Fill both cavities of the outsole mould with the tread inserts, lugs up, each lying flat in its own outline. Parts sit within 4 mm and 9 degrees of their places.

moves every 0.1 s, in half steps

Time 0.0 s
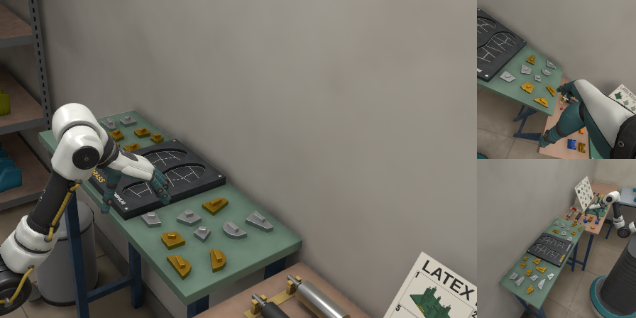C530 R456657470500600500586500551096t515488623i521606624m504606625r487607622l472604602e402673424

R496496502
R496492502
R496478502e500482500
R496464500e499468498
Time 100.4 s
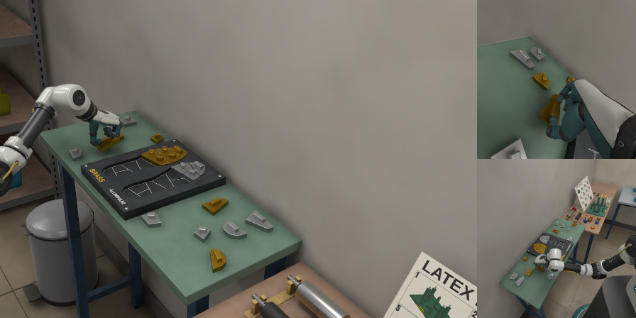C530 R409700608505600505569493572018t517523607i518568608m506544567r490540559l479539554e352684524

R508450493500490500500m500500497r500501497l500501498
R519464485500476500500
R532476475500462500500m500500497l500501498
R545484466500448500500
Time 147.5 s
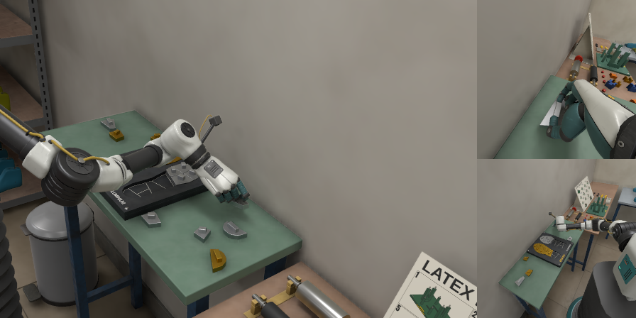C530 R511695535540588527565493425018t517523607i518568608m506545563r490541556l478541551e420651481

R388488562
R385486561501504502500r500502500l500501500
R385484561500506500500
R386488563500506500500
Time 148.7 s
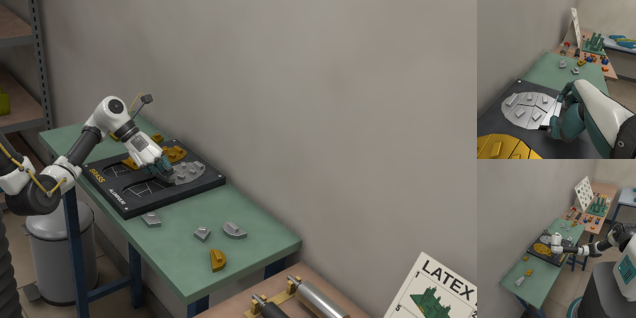C530 R461696562541588524559495420018t517523607i518568608m506545563r490543556l478542551e389682505

R497506499
hold
hold
hold
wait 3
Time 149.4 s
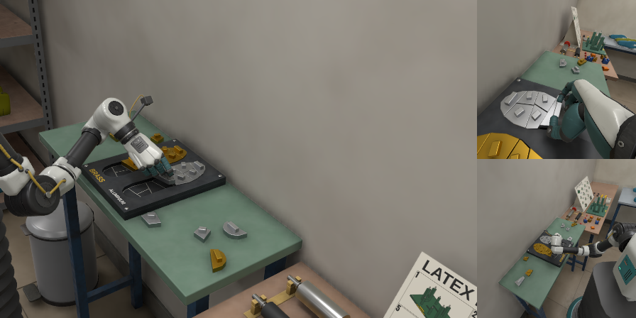C530 R461697562541588525559495420018t517523607i518568608m506545563r490543556l478542551e388682505

R498500501496502497500
R496504502492502493500
R495508503
R495508503
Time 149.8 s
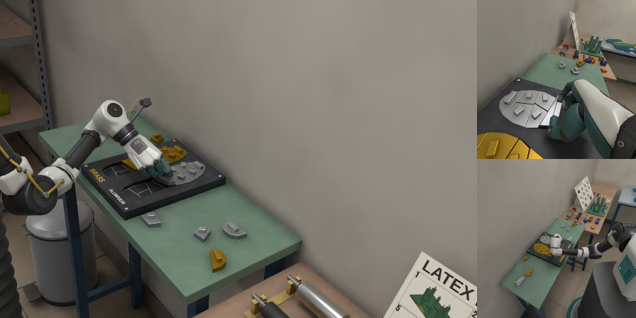C530 R460698562544587521559490420018t517523607i518568608m506545563r490543556l478542551e386683507

R497504506
R498500508
R497500506504500503500
R496502502506500503500
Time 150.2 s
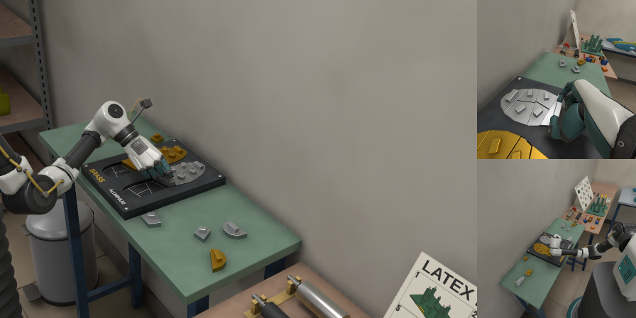C530 R460699563543588521558491419018t517524607i518568608m506545563r490543556l478542551e386683508

R497504499507500505500
R499506498
R499504498504500503500
R497502499
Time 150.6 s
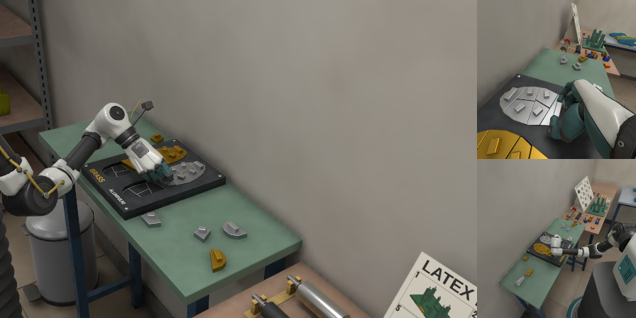C530 R461701563541588525559495419018t517524607i518569608m506545563r490543556l478542551e386683506

hold
R498498501
hold
hold
hold
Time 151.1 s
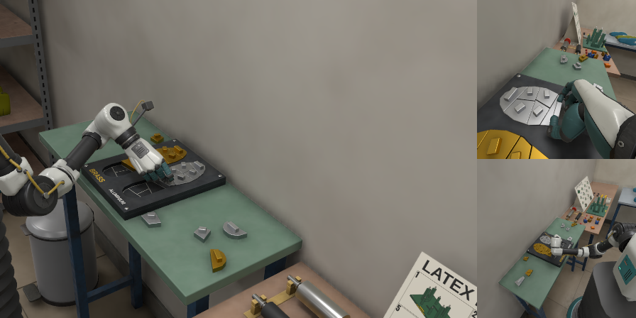C530 R461701563541588525559496419018t517524607i518569608m506545563r490543556l478542551e387683505

Rt500504498i500495498
R497496499t500500501i500499500
R497492499t500498500i500502500
R497490499t500495501i500504500
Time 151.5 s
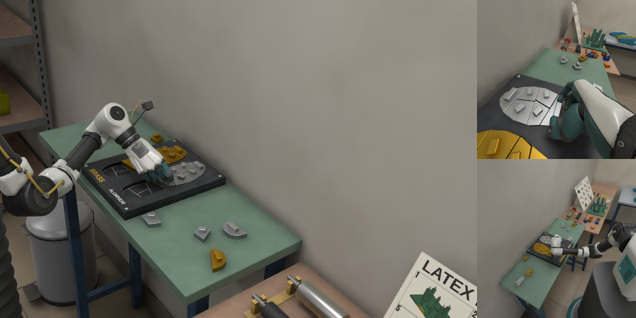C530 R461701563541588525559496419020t517523607i517570608m506545563r490543556l478542551e387683505

R496484502t498494501i499506500m500499503r500499502l500499501
R496478505500498500500t499496499i499505499m500500506r500498506l501498505
R491476512498492501500t500499498i499502499m500500506r500499504l500499503
R484478520496484502500t501501499m500500506r500497504l501498503
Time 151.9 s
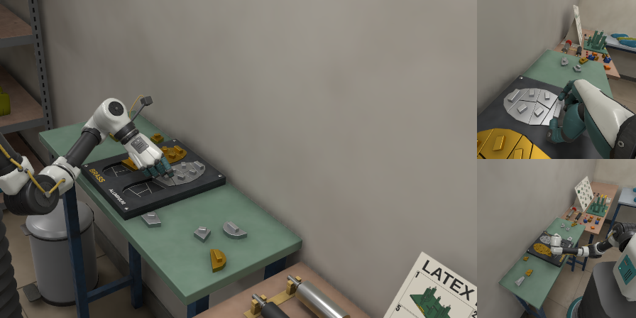C530 R460698564540588526561495421027t516518606i516575607m506544569r490542561l478540555e387683506

R474484535494470506500m500499505r500499504l501498503
R463488550492456507500m500499504r500499504
R455492563489444508500r500500502
R450494571488440507500r500500502l500500501
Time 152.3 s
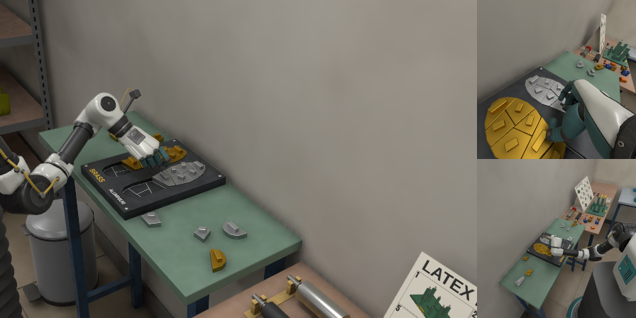C530 R452696575527592530583495444026t516519607i516575607m506543574r490540565l479538558e383684509

R447494575488436507500l500500501
R447496575487436505500
R447496575484434504500l500501501
R447496575485436501500
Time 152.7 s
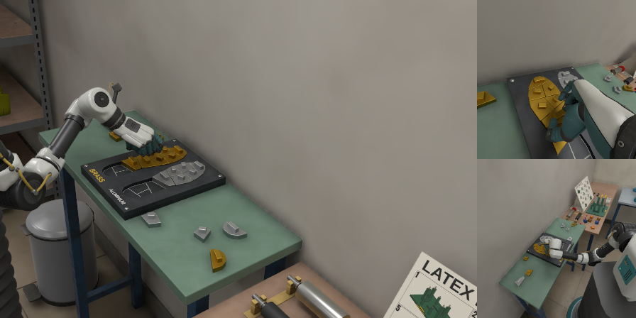C530 R443696588512595529598494479026t516519607i516575607m506543574r490540566l479538559e376686515

R447496577484436500500
R447498577486436499500
R447496577485434497500
R446496575485434494500
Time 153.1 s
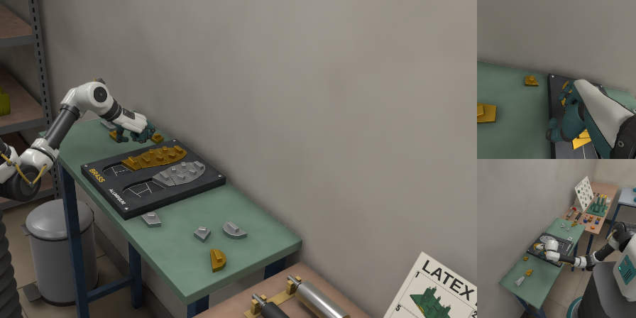C530 R431696605500598520595494529026t516519607i516575607m506543574r490540566l478539559e370685524

R446496575486436492500
R446498575486436492500
R446496575488436491500
R446498575490436490500
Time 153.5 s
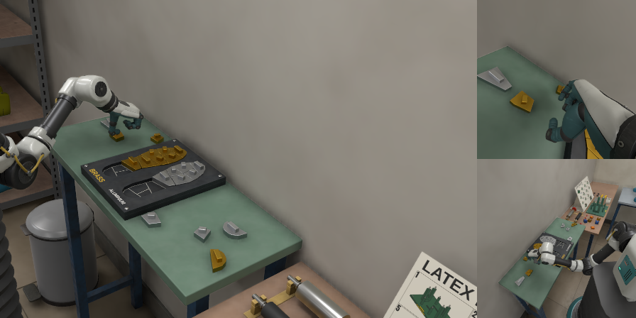C530 R421696619499599511574493567026t516519607i516575607m506543574r490540566l478539559e365683535

R448504572492440489500
R454510562492448490500
R465516544495460491500
R475518530497474495500
